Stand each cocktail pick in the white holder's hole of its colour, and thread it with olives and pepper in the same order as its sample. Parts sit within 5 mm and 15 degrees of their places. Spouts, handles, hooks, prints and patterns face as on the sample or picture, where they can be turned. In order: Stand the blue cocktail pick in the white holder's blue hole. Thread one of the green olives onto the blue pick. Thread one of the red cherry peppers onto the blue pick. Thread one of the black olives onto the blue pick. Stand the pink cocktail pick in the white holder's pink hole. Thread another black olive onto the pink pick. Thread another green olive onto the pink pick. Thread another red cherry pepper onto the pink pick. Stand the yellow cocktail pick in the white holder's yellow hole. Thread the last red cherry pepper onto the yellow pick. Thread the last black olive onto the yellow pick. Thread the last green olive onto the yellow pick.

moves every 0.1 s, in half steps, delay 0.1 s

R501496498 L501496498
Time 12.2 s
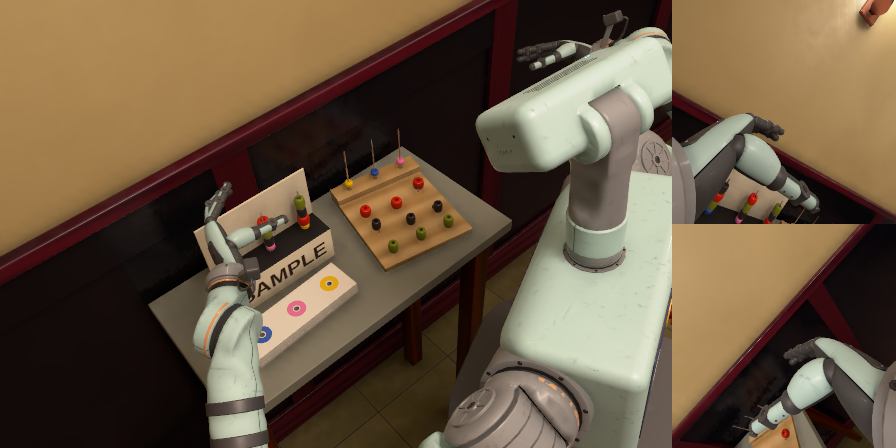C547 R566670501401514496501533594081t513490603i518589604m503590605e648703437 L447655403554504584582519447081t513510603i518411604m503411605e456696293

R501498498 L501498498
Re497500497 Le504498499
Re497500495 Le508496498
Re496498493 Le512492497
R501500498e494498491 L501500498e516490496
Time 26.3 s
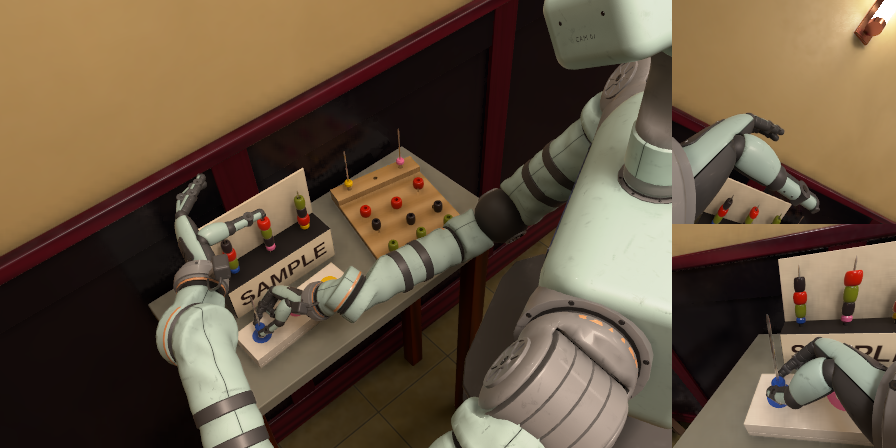C547 R435729402431563465455500589006t513526604i513551605m505538554e543696428 L443642394554504584582519447081t513510603i518411604m503411605e471676287

Re498498499
R502500501
R502498501
hold
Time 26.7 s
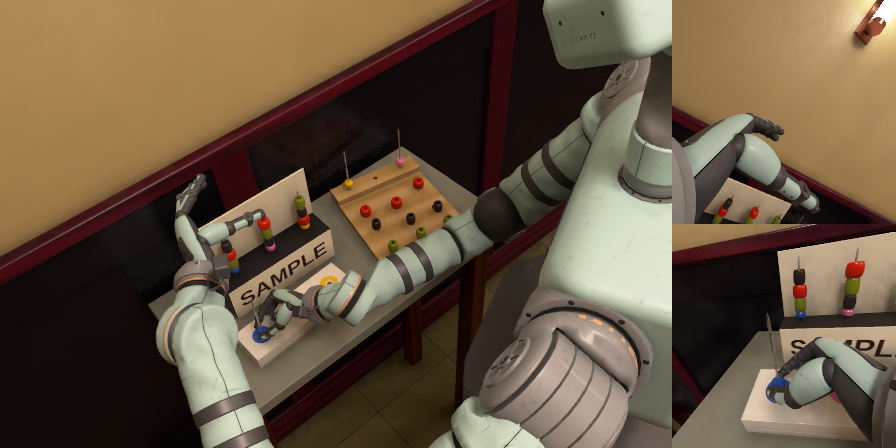C547 R435731402431563465455500589006t514526604i513551605m505538554e543696428 L443642394554504584582519447081t513510603i518411604m503411605e471676287

Rt500506499i501495499
Rt500502500i500498500
Rt500499500i500501500
Rt500498500
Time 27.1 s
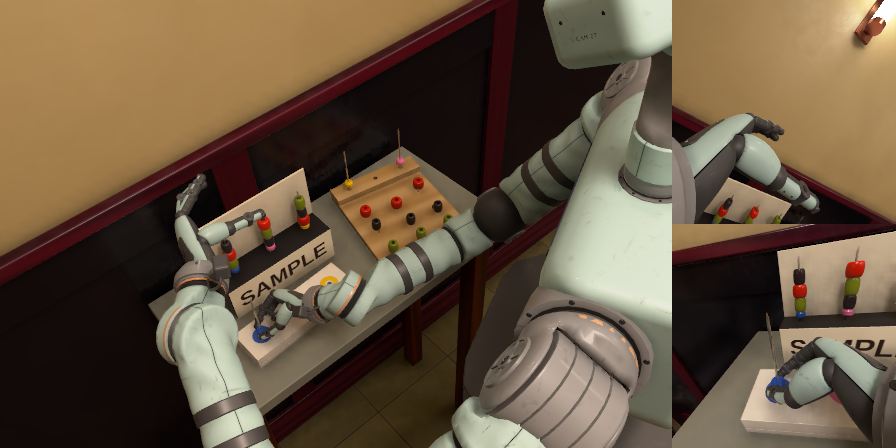C547 R435731402431563465455500589007t514525605i513552606m505538554e543696428 L443642394554504584582519447081t513510603i518411604m503411605e471676287

Rt500498500i500502500
Rt500498500i500502500
Rt500495500i500507500m500500501
Rt499493500i499508500m500499504
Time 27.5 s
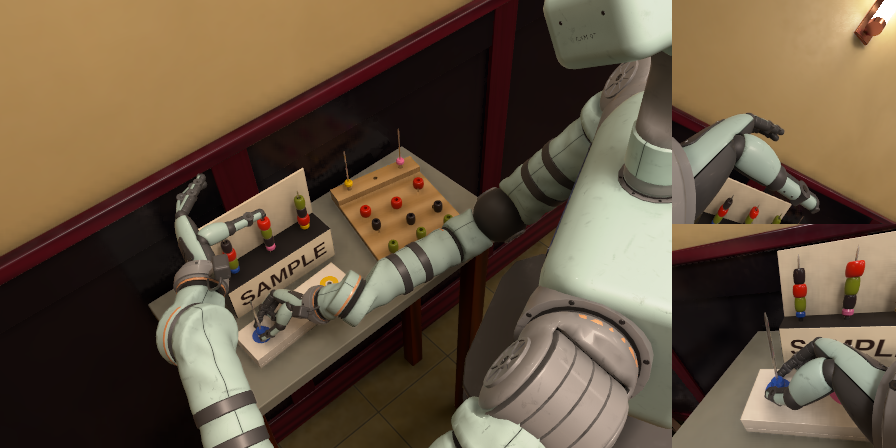C547 R435731403431563465455500589011t514523605i513554606m505538554e543696428 L442642394554504584582519447081t513510603i518411604m503411605e471676287

Rm500500504
Rt499497500m500500505
Rm500500505
Rm500500502
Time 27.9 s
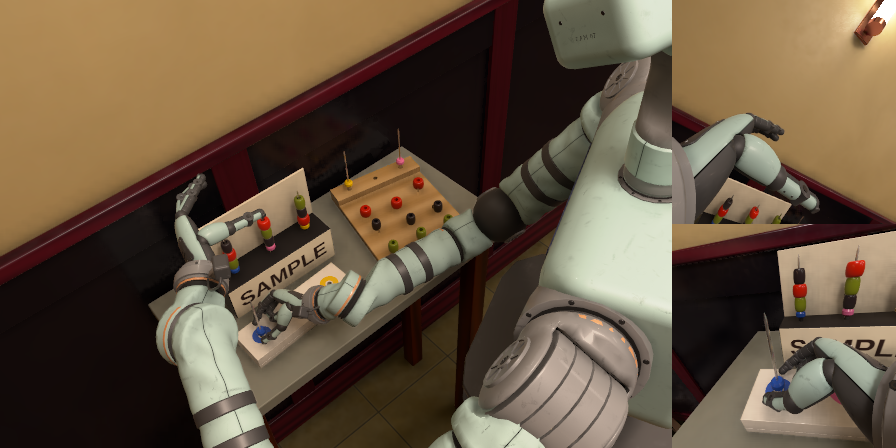C547 R435731402431563465455500589020t513517605i512562606m505537559e543696428 L443642394554504584582519447081t513510603i518411604m503411605e471676287

Rm500500502
hold
hold
Rm500500501
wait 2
R512486505
R523472511500502500500
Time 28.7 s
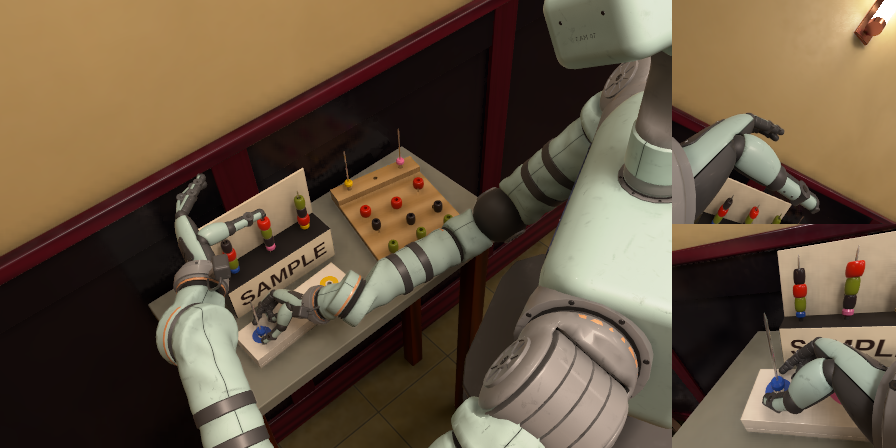C547 R435731403431563465455500589020t513516605i512562606m505537562e543696429 L442642394554504584582519447081t513510603i518411604m503411605e471676287

R540458519500506500500
R556450528500508500500
R571458539500512500500e560528521
R582472544500516500500e568530517
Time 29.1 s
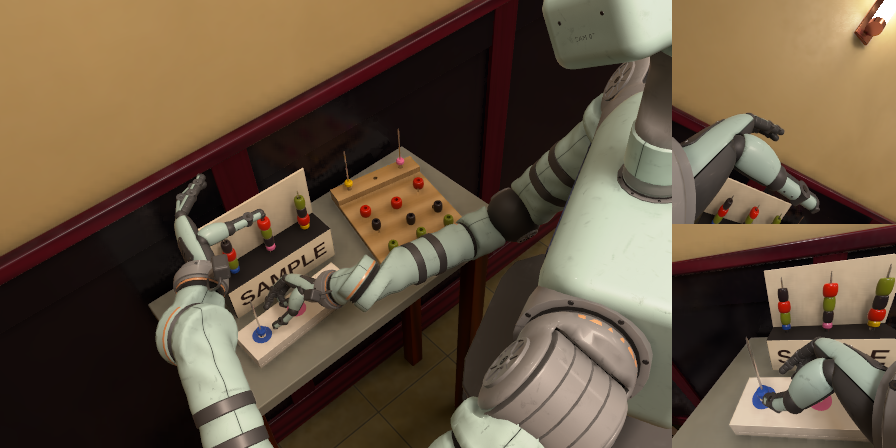C547 R445722408430563468459500591020t513516605i512562606m505537562e554702432 L443642394554504584582519447081t513510603i518411604m503411605e471676287

R587484547500520500500e576530507
R588492549500522500500e578526500
R588498549500524500500e577520496
R588502551502524500500e576516492
